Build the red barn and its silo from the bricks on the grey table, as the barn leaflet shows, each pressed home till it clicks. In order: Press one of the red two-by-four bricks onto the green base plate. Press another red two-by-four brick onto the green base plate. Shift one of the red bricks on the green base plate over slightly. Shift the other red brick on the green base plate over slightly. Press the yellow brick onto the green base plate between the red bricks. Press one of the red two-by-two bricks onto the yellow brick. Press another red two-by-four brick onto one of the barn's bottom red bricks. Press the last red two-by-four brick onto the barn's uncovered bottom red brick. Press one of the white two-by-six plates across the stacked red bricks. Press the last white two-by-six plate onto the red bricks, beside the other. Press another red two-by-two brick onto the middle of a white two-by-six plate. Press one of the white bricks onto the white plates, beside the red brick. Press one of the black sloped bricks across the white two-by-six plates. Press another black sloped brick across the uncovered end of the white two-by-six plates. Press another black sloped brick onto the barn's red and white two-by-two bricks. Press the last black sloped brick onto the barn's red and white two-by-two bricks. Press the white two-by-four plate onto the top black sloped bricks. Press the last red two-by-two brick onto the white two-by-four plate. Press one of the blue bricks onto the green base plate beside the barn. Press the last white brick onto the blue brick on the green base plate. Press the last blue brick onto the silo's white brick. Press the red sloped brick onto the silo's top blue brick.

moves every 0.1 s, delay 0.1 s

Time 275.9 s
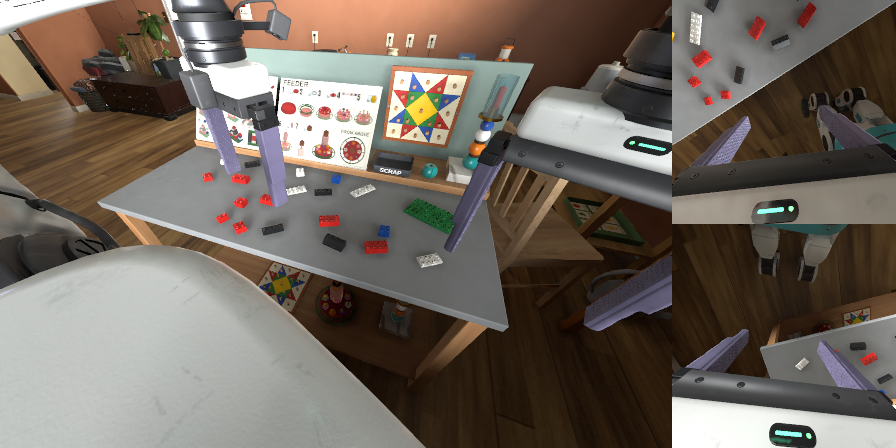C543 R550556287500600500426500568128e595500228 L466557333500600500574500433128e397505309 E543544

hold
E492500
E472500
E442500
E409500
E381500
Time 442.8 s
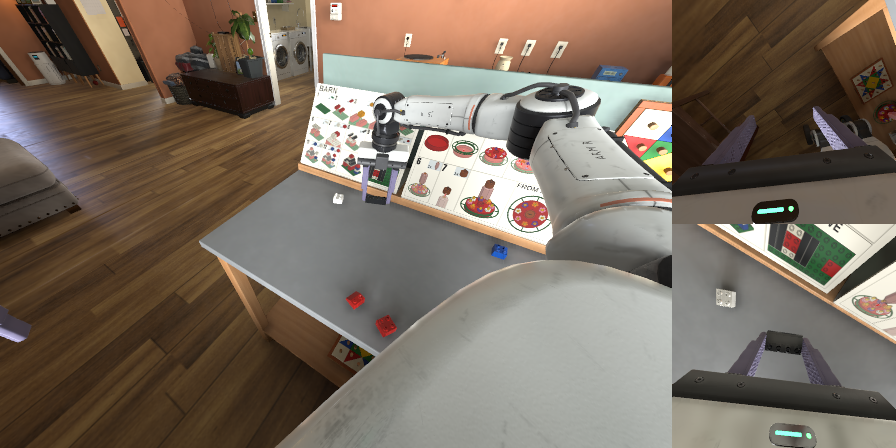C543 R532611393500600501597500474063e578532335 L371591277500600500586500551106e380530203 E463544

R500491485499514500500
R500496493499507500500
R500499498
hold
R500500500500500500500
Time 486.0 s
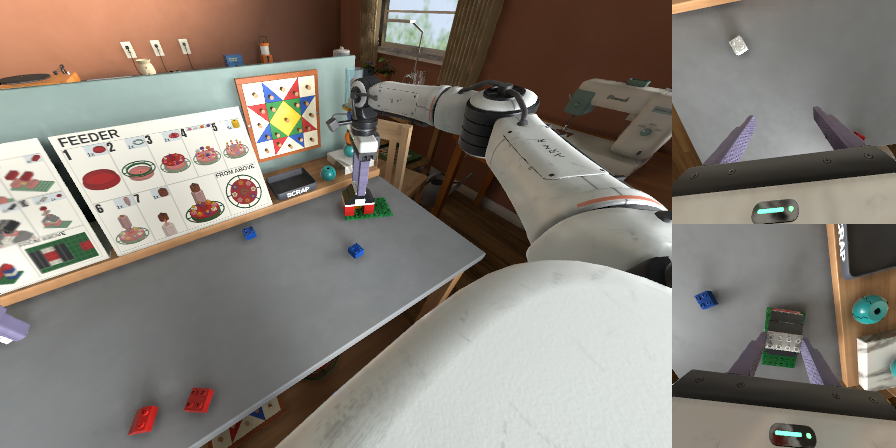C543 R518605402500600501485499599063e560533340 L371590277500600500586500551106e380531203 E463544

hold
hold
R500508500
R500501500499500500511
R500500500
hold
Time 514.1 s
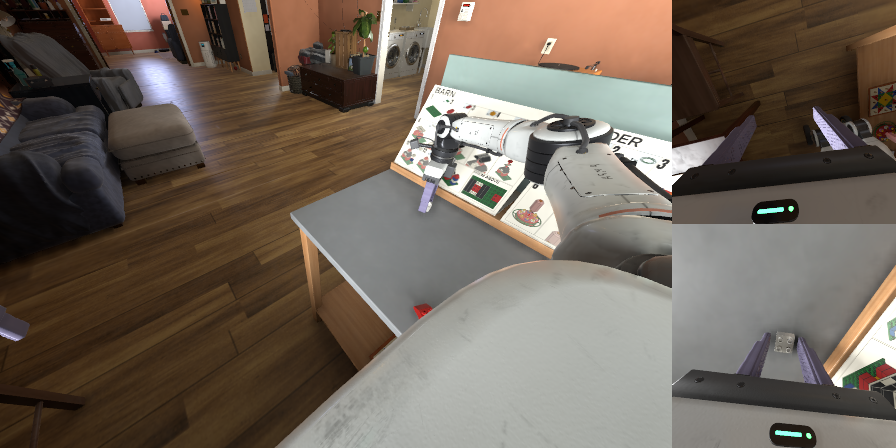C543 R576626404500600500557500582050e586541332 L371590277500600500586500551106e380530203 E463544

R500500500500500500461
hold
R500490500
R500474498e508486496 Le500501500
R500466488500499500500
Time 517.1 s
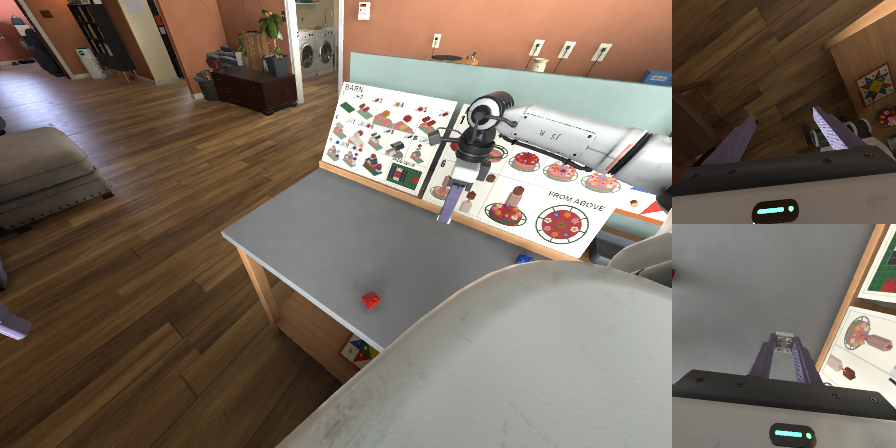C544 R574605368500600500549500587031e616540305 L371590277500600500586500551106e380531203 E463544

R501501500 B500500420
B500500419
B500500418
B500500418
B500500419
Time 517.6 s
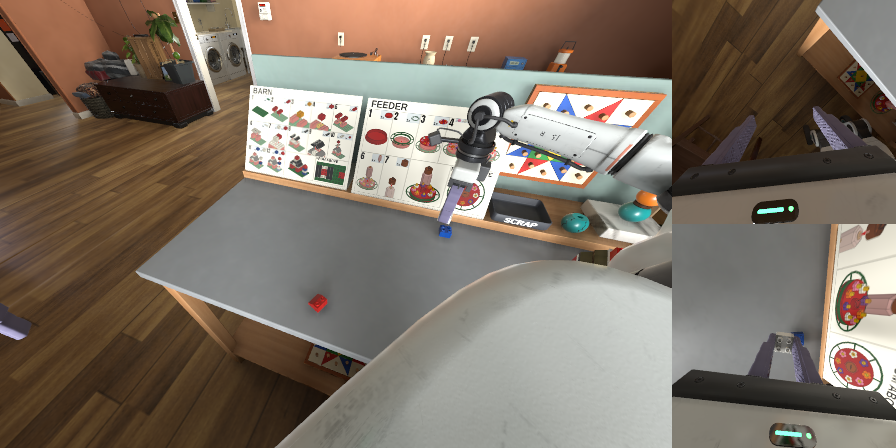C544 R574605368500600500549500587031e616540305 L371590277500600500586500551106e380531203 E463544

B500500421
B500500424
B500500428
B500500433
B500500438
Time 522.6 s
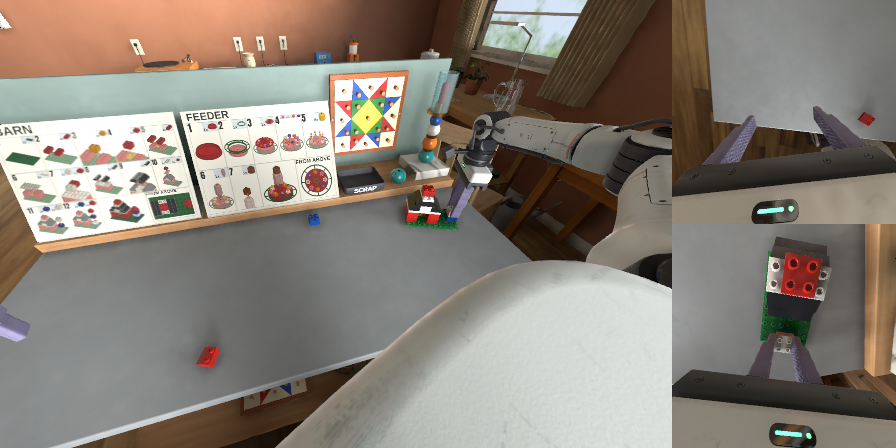C543 R593620390500600500511500599031e607539318 L371590277500600500586500551106e380531203 E463544

hold
hold
R500496500
R498478500
R494458500
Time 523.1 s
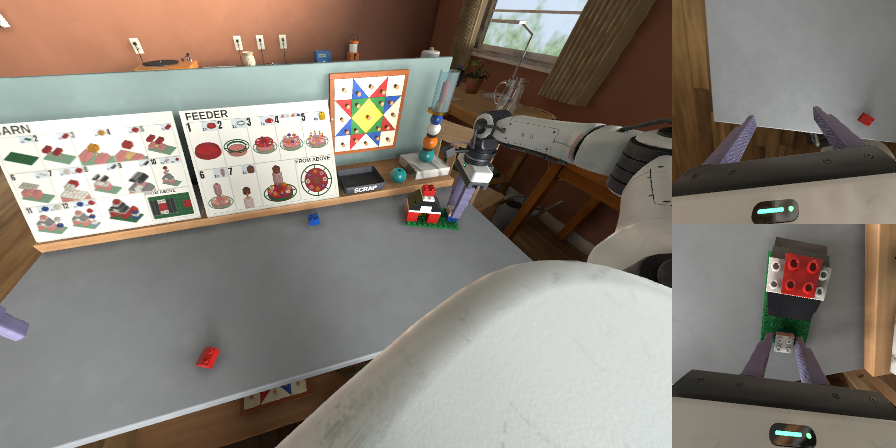C544 R593619390500600500511500599042e607538317 L371590277500600500586500551106e380531203 E463544

R479450500500498500500
R462454499499496500508
R447467499499495499500
R439481499500495499500e480489516
R435492499500494500500e477490519
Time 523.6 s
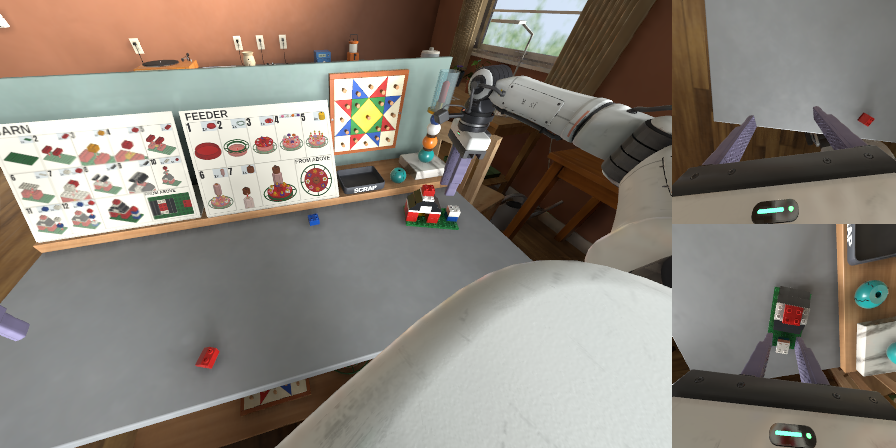C543 R577597389500600500507500600042e604536319 L371590277500600500586500551106e380531203 E463544

R434498498500494501500e473492521
R433505498499494501500e469494521
R434509498500494500500e466493520
R435512498500494500500
R435513498500494501500
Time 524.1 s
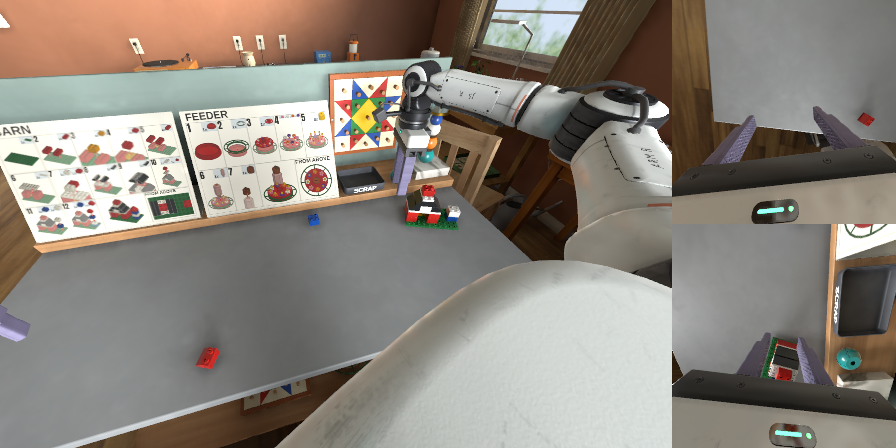C543 R542597388501600500496500600050e589531330 L371590277500600500586500551106e380531203 E463544

R435516499500494501500
R436519499500494501500
R437521498500494501500
R439523498501495501500
R444524499501495501500
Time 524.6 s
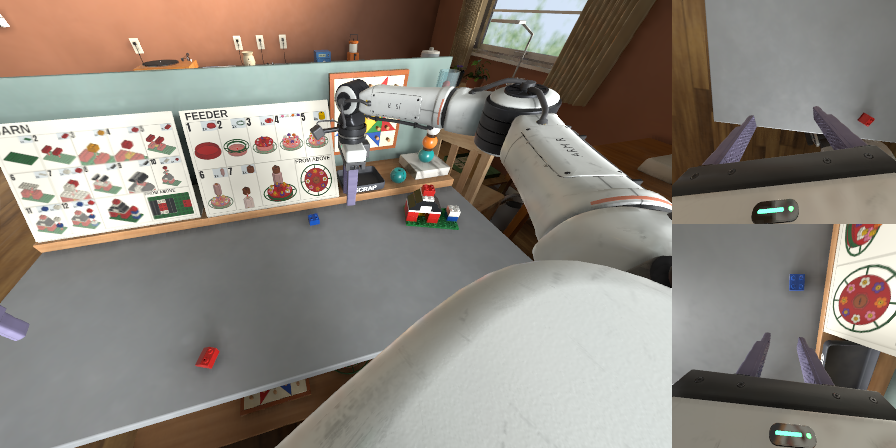C544 R507606387501600499484501599050e563533339 L371590277500600500586500551106e380531203 E463544

R451525499500495500500
R465523499
R479518500501498501500
R492509501
R498503501
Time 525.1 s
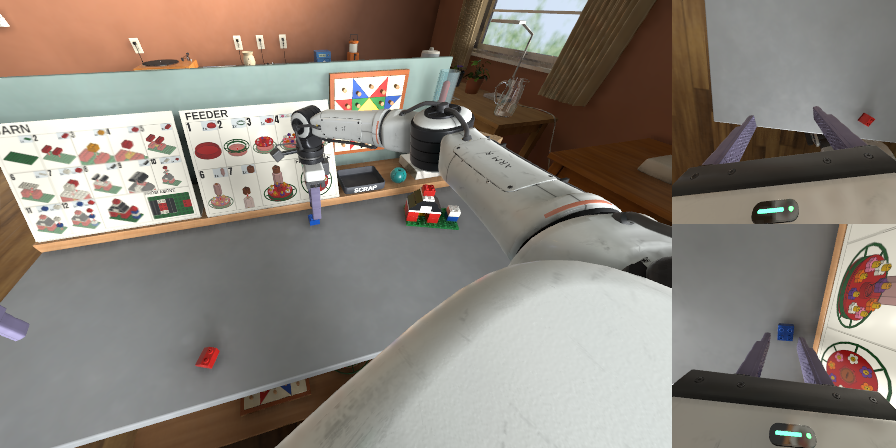C544 R484618386501600499477501597050e541539339 L371590277500600500586500551106e380531203 E463544

hold
hold
R499506499500496500500
R498513498500493500500
R498515499500494500500
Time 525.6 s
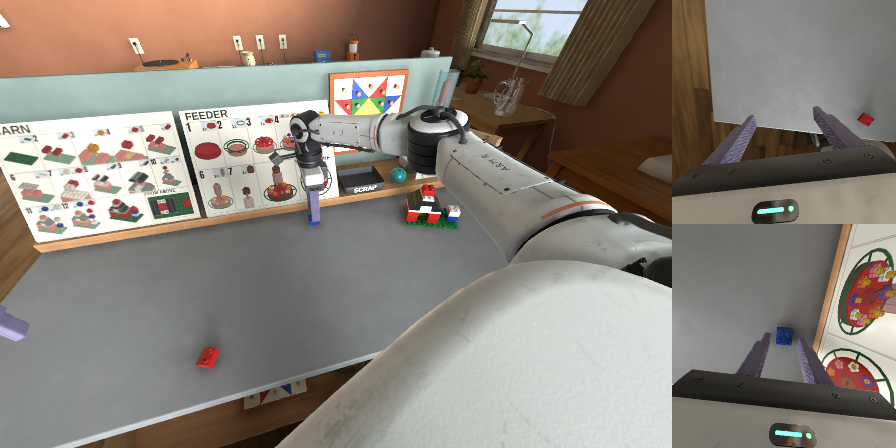C543 R483621386500600500473500596050e540540339 L371590277500600500586500551106e380531203 E463544

R499512500
R500508500
R500506500500501500460
R500504500500501500460
R500502500500500500460
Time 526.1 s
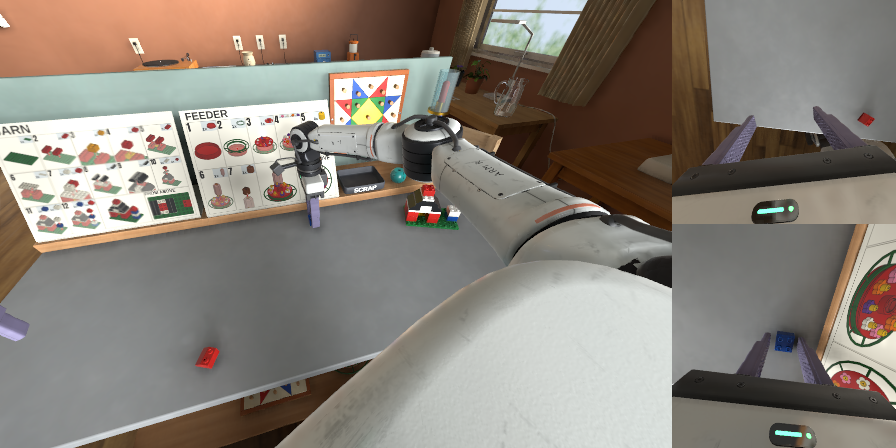C543 R483626386500600500471500596050e539543338 L371590277500600500586500551106e380531203 E463544

R500500500500499500460
R500500500500500500469
hold
R500496500
R502480500
R507464501
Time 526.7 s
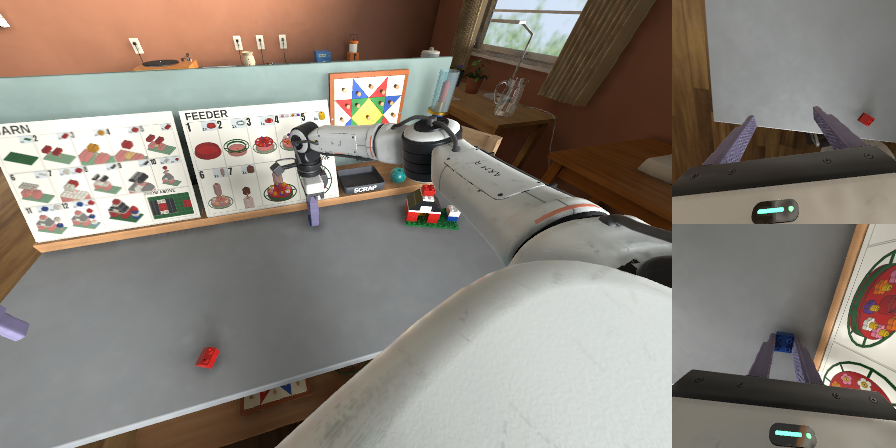C544 R483626386500600500470500596031e539543338 L371590277500600500586500551106e380531203 E463544

R525461501500503500500
R544466501500505500500e547477502
R556472501499506500500
R557476501499506500500
R557479501499506499500
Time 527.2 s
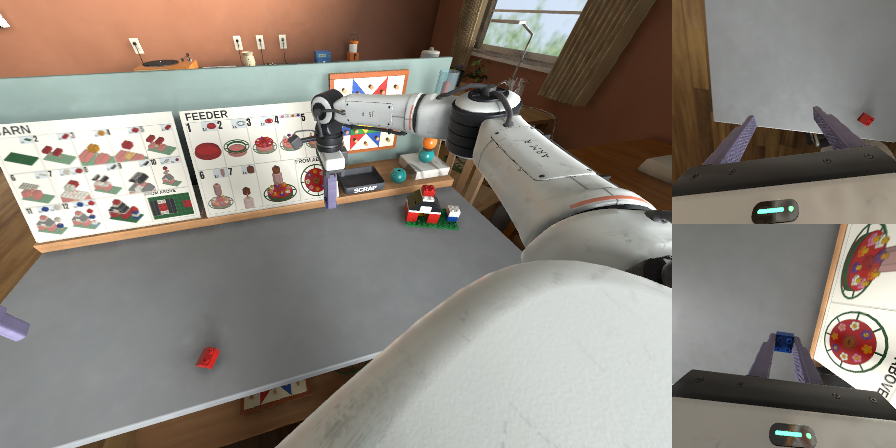C544 R499608387499600501476499597031e558533339 L371590277500600500586500551106e380531203 E463544

R558481501499507499500
R559483502499507499500
R559485502500506499500
R559487502500506500500
R560489502500507500500
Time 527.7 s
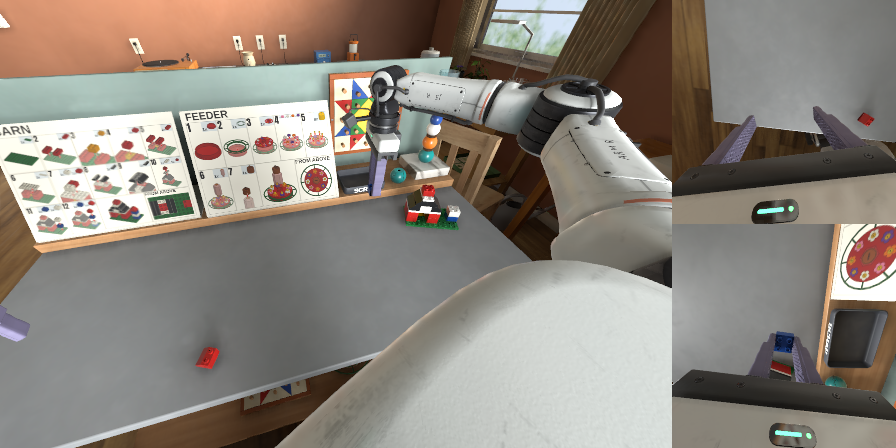C544 R531598388500600500488500599031e583531333 L371590277500600500586500551106e380531203 E463544

R561491502499507499500
R560494501499506499500
R560498501500506499500
R561502502500507499500
R560508502500507500500
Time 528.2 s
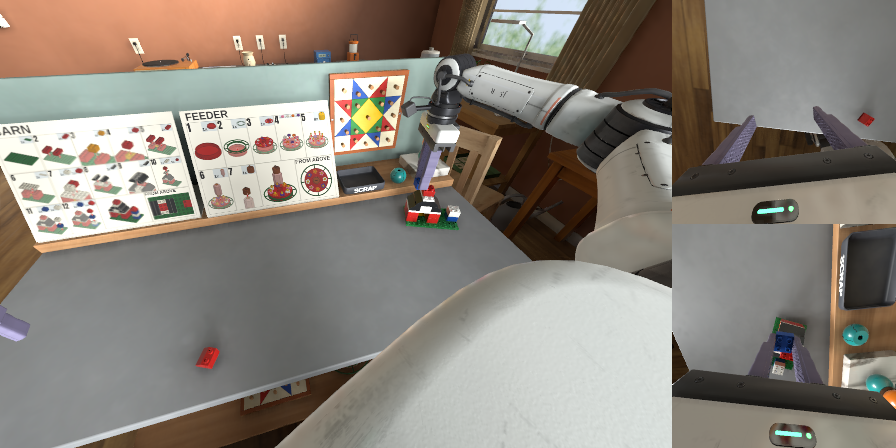C543 R564594389500600500500500600031e600533323 L371590277500600500586500551106e380531203 E463544

R557517502500506500500
R546527501500505499500
R533533501500504499500
R519530501
R508524501
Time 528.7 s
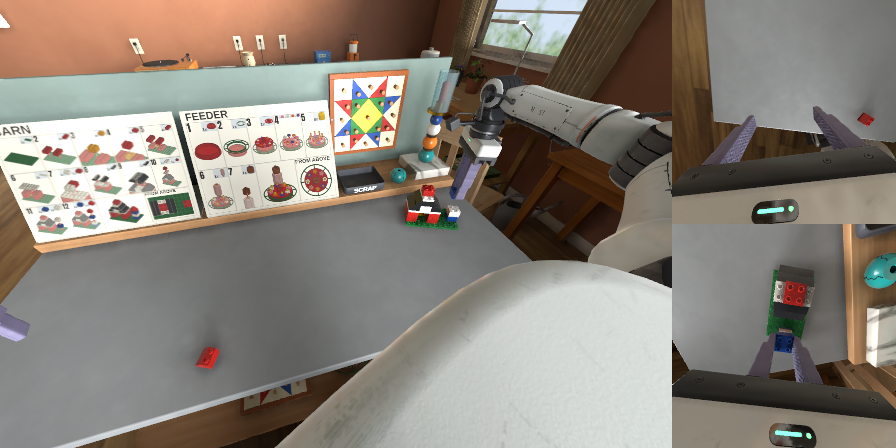C543 R591604389500600499511501599031e607537317 L371590277500600500586500551106e380531203 E463544

R502515500
R500508500
R500504500
hold
R499501500
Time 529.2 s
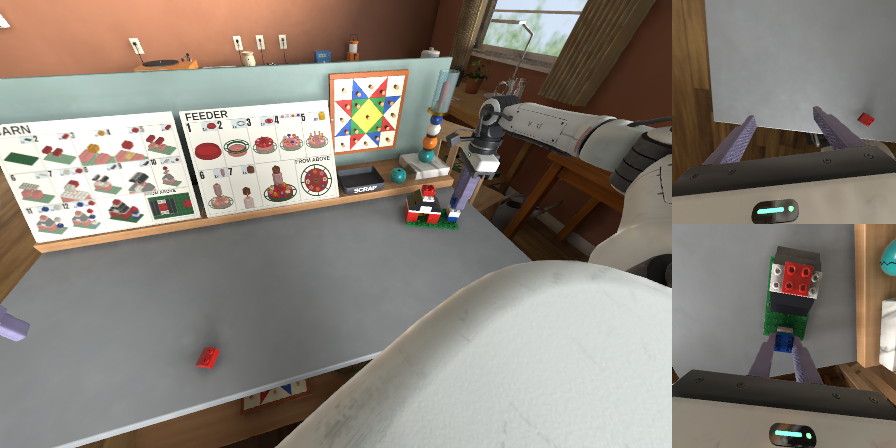C543 R593612390500600500511500599031e607538316 L371590277500600500586500551106e380531203 E463544

R499500500
hold
hold
R500501500
R500503500
R500504500
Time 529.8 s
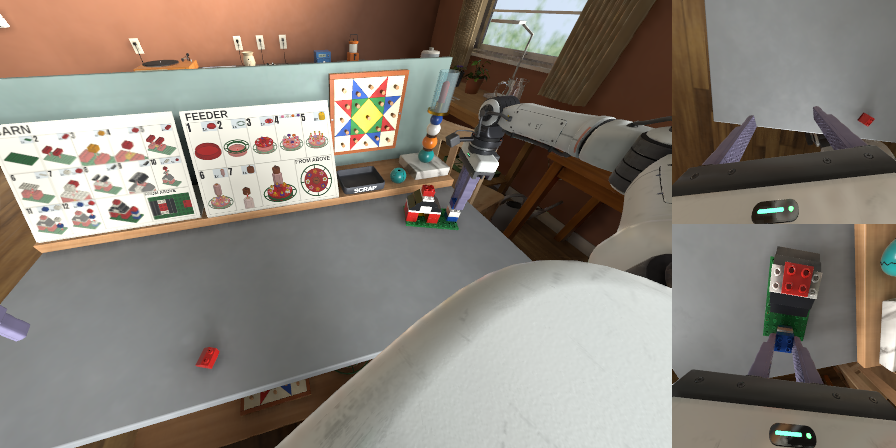C543 R593613390500600500511500599031e607538316 L371590277500600500586500551106e380531203 E463544

R500503500
R500503500
R500505500
R500506500
R500508500
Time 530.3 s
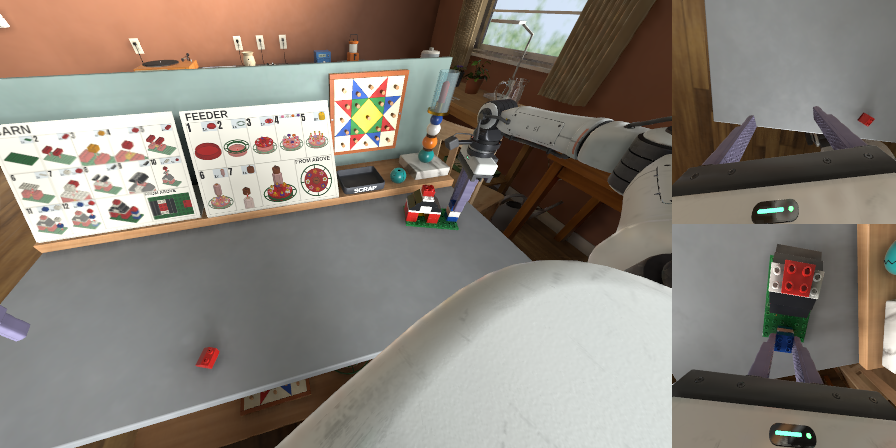C543 R593615390500600500511500599031e607538317 L371590277500600500586500551106e380531203 E463544

R500512500
R500513500500501500500
R500513500
R500513500500500500500
hold
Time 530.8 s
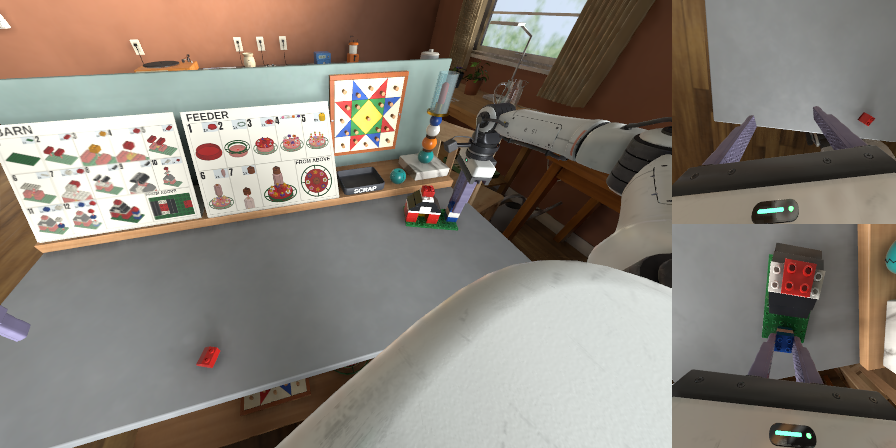C543 R593616390500600501512499599031e607538318 L371590277500600500586500551106e380531204 E463544

hold
R500506500
R500501500499500500511
R500500500
R500499500500500500500
hold
